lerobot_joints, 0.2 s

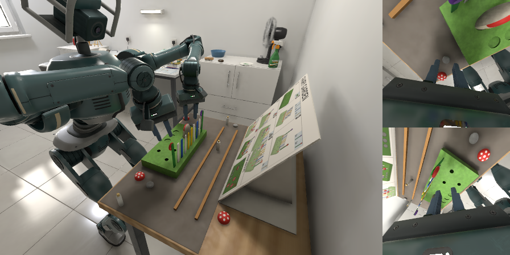R joints 119 42 -103 113 -63 70 -67, 403 -83 123, 4 32 -95, -71 -66 -26, 24. L joints 115 49 -109 123 -76 82 -154, 367 174 48, -1 0 -100, -70 -71 1, 32. Torso joints 235. Base. Camera 671 -448 432, -37 76 -54, 90 44 0
{"right_j1.pos": 119.1, "right_j2.pos": 41.9, "right_j3.pos": -103.3, "right_j4.pos": 112.9, "right_j5.pos": -62.8, "right_j6.pos": 69.6, "right_j7.pos": -67.4, "right_grip.pos": 22, "left_j1.pos": 115.0, "left_j2.pos": 48.5, "left_j3.pos": -108.8, "left_j4.pos": 122.9, "left_j5.pos": -75.6, "left_j6.pos": 81.7, "left_j7.pos": -154.0, "left_grip.pos": 29, "t1.pos": 234.8, "forward.pos": 0.0, "left.pos": 0.0, "turn_left.pos": 0.0}

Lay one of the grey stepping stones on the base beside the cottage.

{"right_j1.pos": 118.8, "right_j2.pos": 52.0, "right_j3.pos": -102.0, "right_j4.pos": 115.7, "right_j5.pos": -64.4, "right_j6.pos": 75.4, "right_j7.pos": -90.8, "right_grip.pos": 22, "left_j1.pos": 115.1, "left_j2.pos": 48.6, "left_j3.pos": -108.8, "left_j4.pos": 123.0, "left_j5.pos": -75.5, "left_j6.pos": 81.7, "left_j7.pos": -153.9, "left_grip.pos": 29, "t1.pos": 234.4, "forward.pos": 0.0, "left.pos": 0.0, "turn_left.pos": 0.0}
